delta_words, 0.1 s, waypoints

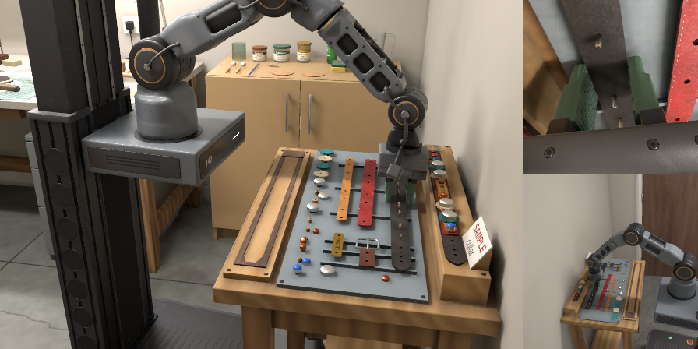R 280 508 1032, 0 100 0, -98 -1 20, 31. Base. Camera 528, 0 41 91, 100 1 0

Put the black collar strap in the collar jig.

R left 1 up 7 tipaway 0 close 11 B500500500
